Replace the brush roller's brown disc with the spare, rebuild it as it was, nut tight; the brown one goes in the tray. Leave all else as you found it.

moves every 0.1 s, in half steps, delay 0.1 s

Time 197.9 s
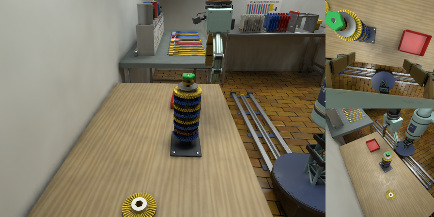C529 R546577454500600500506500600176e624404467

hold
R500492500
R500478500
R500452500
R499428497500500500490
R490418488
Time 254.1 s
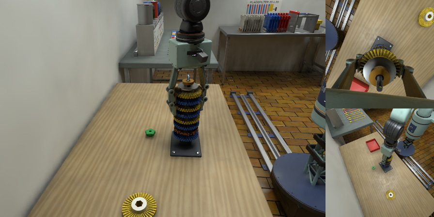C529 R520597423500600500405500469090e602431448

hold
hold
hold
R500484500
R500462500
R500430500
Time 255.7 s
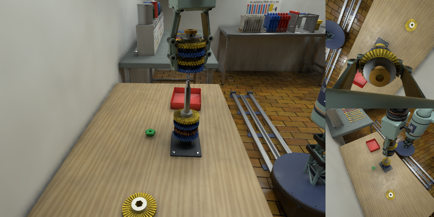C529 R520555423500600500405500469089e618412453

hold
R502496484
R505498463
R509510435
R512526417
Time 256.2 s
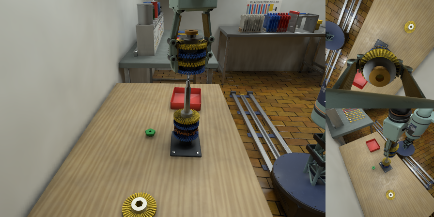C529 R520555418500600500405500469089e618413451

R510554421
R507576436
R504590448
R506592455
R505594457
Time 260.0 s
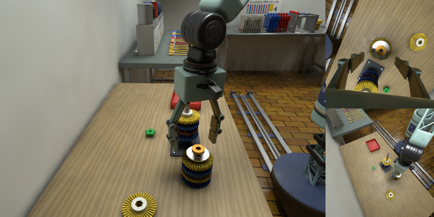C529 R522607388499600498405499469122e602442426

R481474597476500489503
R480490606473500488500
R481494608473500488500
R481496608472500490500
R482496606470500489500
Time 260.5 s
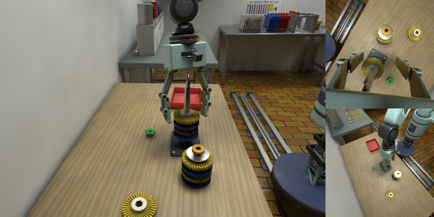C529 R517598413507597478405499469125e597436453

R483500603470500489500
R485506593472500490500
R495518554476500491500
R506530513481500493500
R519542466491500495500
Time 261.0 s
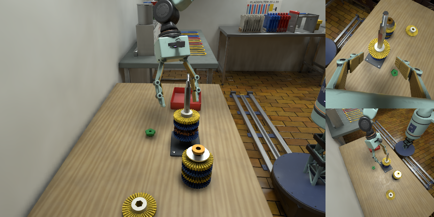C529 R514599437515588454405499469125e588444479

R525546439497500497500
R523538438
R515524461
R507510481
hold
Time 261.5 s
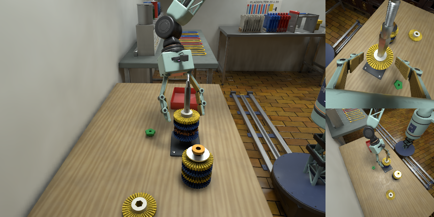C529 R519609426517585450405500468125e584450474

hold
R500500500500500500460
R500500500500500500460
R500500500500500500460
hold
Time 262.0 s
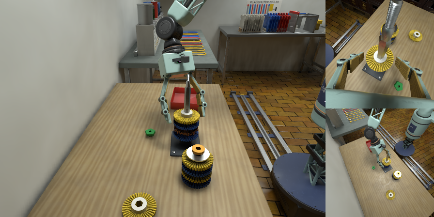C529 R519609425517585450405500468121e584450474

R500500500500500500461
hold
hold
hold
hold
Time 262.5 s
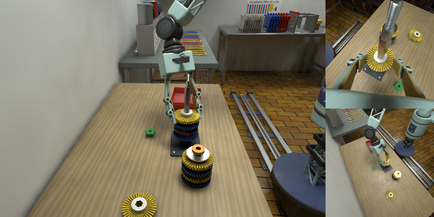C529 R519609425517585450405500468089e584450474

hold
R500482500
R500462500
R498430499
R500406500
R500392500
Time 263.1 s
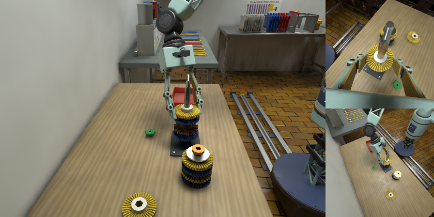C529 R519601425516585450405500469089e588445474

R500390500
R500390500
R500390500
R500394500
R498400499
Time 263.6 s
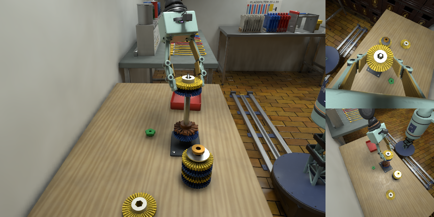C529 R519572425516585451405500469089e600428475

R498424499
R500450500
R501478498
R500494500
hold
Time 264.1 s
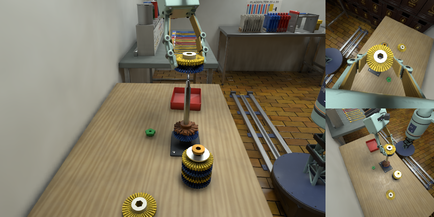C529 R519554425517585450405500468089e606420475

hold
hold
R496500516
R489502534
R482512561
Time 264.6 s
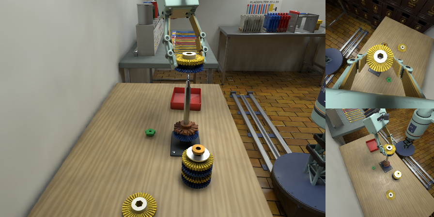C529 R518554427517585450405500468089e605421477

R476528581
R476554576
R482576561
R485594548
R486596544
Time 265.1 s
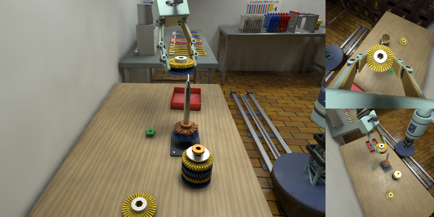C529 R513565444517584449405500468089e598429486

R486598544
R488596543
R488596543
R488596543
R486596544
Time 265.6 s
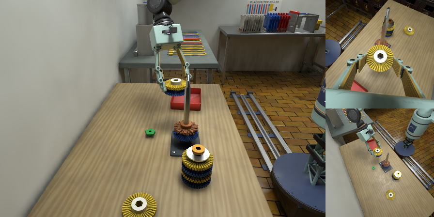C529 R510592456518584449405501468089e587446493

R487596542
R487596540
R491598535
R494594521
R497586509
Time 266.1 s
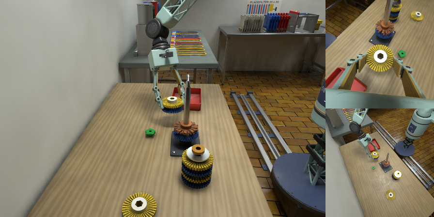C529 R507618467518584449405501468089e577466501

R499562502
R500538500
R500522500
R500516500
R500508500
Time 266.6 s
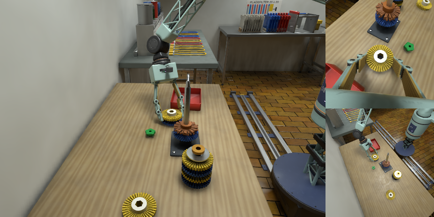C529 R506634468517585450405500468089e573477502

hold
R500504500
hold
R500504500500500500527
hold
hold
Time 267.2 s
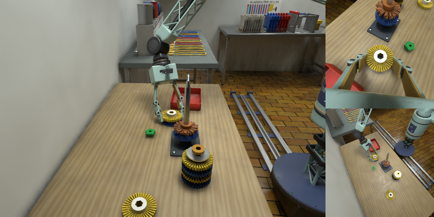C529 R506635468517585450405500468089e573477502

hold
hold
hold
R501498498
R504490489
R507478475
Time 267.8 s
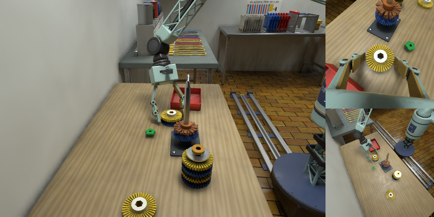C529 R506635468517585450405500468116e573477502

R515460452
R522444436500500500496
R525434426500498500500
R523432425500496500481
R520432424501492498500
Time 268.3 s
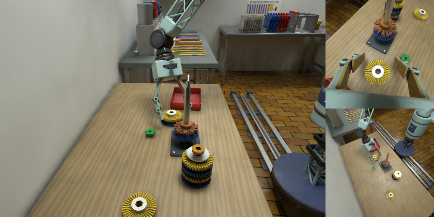C529 R511623455516585450405499469116e577464493

R515432425499488497474
R512438428499484497500
R512452428499484497487
R517486430499490497500
R524520436496494499500
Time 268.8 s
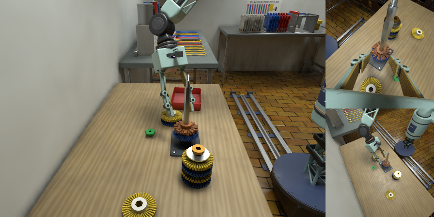C529 R515606435521586453409500459075e583453478

R520534456
R511530476
R505516491
hold
hold
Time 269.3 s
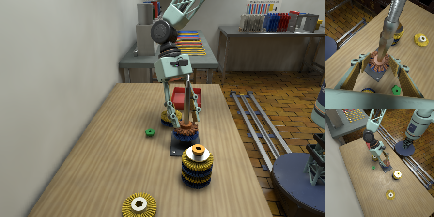C529 R519612424523585453410500456075e582455472

R500500500500500500460
R500500500500500500460
R500500500500500500460
R500500500500500500460
R500500500500500500464
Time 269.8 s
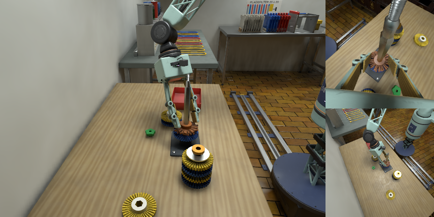C529 R519612424523585452410500456055e582455472

R500500500
hold
hold
hold
hold
R500486500
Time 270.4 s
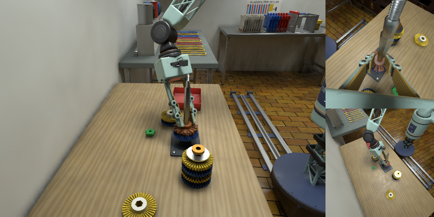C529 R519612424523585452410500456039e582455472

R500466500
R500436500
R500414500
R498402499
R498400499
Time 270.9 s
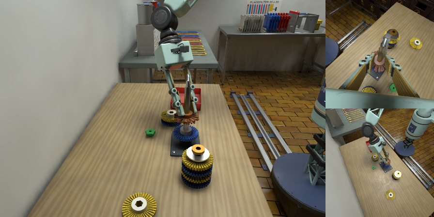C529 R519597424522585452410499457039e586447472

R500398500
R500398500
R500398500
R498400499
R498402499
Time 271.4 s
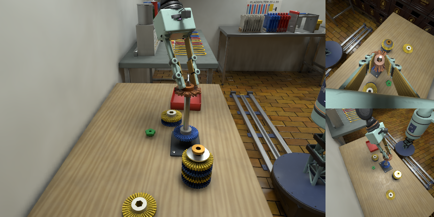C529 R519569424522585453410499457039e597432473

R500410500
R501430498
R500456500
R500482500
hold
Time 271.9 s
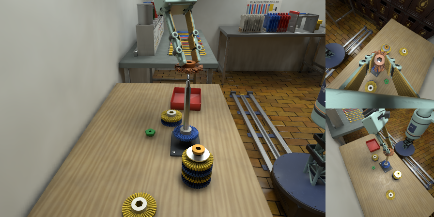C529 R519551424523585453410500456039e604423474

hold
hold
hold
R500500517
R503500537
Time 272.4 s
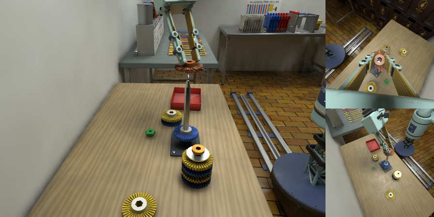C529 R519551425523585453410500456039e604423474

R507506567
R510516589500498500500
R511534598501496498500
R510550593501494498500
R508562588503492499500
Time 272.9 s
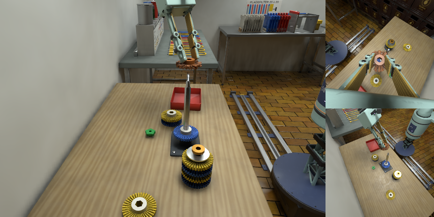C529 R522556445523584452411499455039e603423484

R509564586503490499500
R509566584504490500500
R509566584504490500500
R509564584504490501500
R507566586502492501500
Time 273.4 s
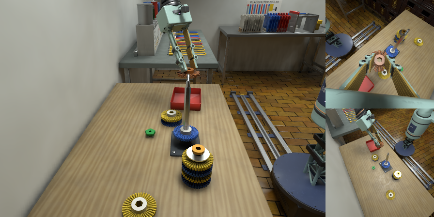C529 R524575471528584454415500447039e595434499

R509566584502492501500
R509566584502492501500
R509564584504492501500
R509564586504492501500
R509566584504490501500
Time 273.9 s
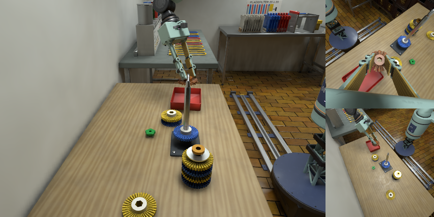C529 R527591492531584456419499441039e590444510

R509566584504490501500
R508564582504492500500
R509560578503492499500
R506546560502494501500
R504530540504496501500
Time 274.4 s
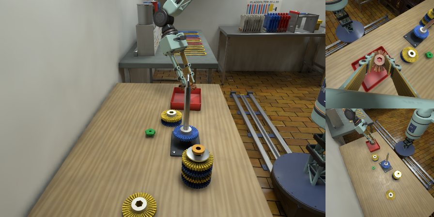C529 R529608514535584458424500435039e585458524

R502512518
hold
R499498497
hold
R500502500
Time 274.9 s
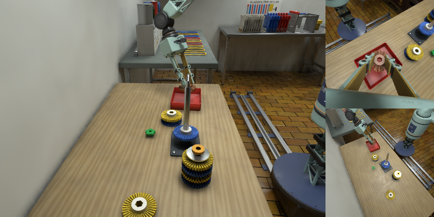C529 R530611518535585461425501434039e585460526

R499512502
R497524501
R497546503
R497564503499500502500
R499564504
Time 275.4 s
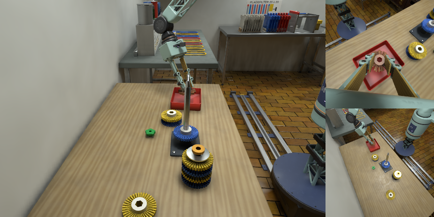C529 R529618518536585460425501434039e583465527

R499548502
R500532500
R498522499
R500516500
R500512500
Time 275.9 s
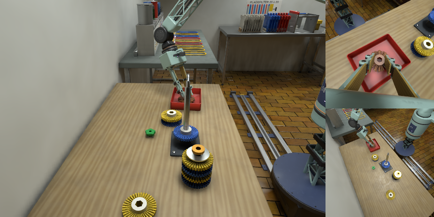C529 R529629519535585460425500434039e579473528

hold
R500504500
hold
hold
R500504500500500500519
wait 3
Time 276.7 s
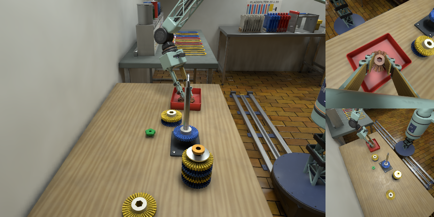C529 R529630519535585460425500434046e579474529

hold
hold
R501494498500500500507
R501478496
R495456485500504500509
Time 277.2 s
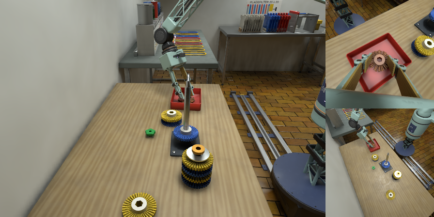C529 R529630519535585460425500434066e579474528

R482438468500510500500
R470438444500518500500
R460454423501524498500
R454470411498528499500
R452476405498528499500
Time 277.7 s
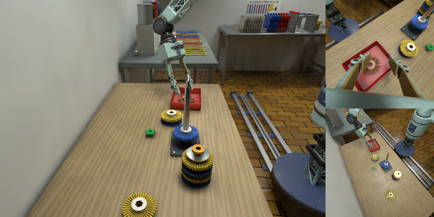C529 R523616507529585457417500444075e582464522

R450474409497530501500
R449474407497530501500
R450474409497530501500
R451476407497530503500
R450476409497530503500
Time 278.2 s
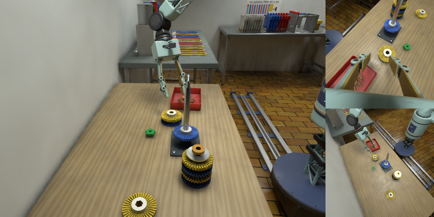C529 R510609482518585451405502468075e581459509

R451474407497532503500
R451474407497532503500
R450474409499530504500
R449474408499530502500
R451474407499530502500
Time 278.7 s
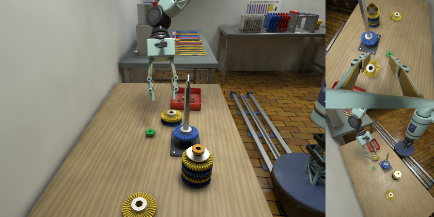C529 R495602454502585448400501498075e583452491

R451476407499530504500
R454478406499528504500
R459486404497526503500
R465496399499522504500
R474510399499516504500
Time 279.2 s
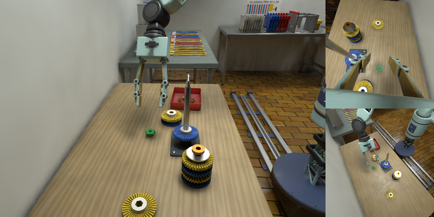C529 R484596431490585449402501521075e584450478

R485522396499510504500
R493530399499506504500
R497534399
R501538400
R503542401
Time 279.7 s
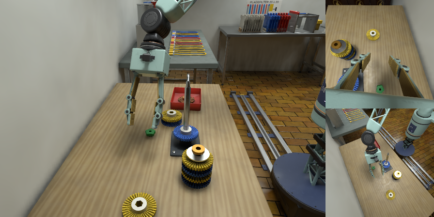C529 R480602403485585450404500529075e583456461

R501540400
R501540400
R501540400
R503540401
R501538400
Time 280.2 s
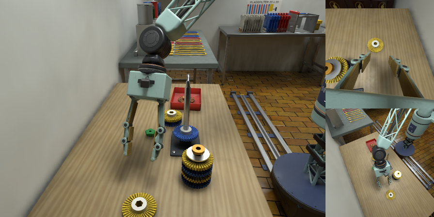C529 R480613376485585450404500529075e581467443

R501540404
R501534417
R500524442
R499512468
hold
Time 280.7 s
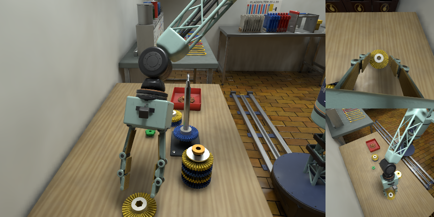C529 R480622353485585450404500529075e582479429

R499502497
hold
hold
hold
hold
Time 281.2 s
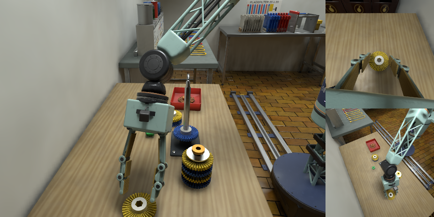C529 R480622351484585450404500529075e582479428

R499508497
R496518492500498500500
R496530492
R498536495498498499500
R499532497
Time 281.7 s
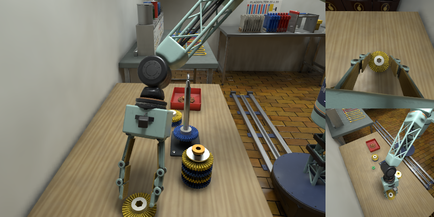C529 R480627350485585450404500528075e581483427

R498524499
R500508500
hold
R500502500
R500500500500500500460
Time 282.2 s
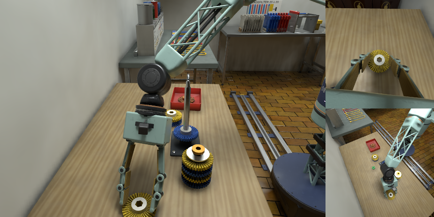C529 R480631350485585449404500528075e579488427

R500500500500500500460
R500500500500500500460
hold
R500500500500500500463
hold
hold
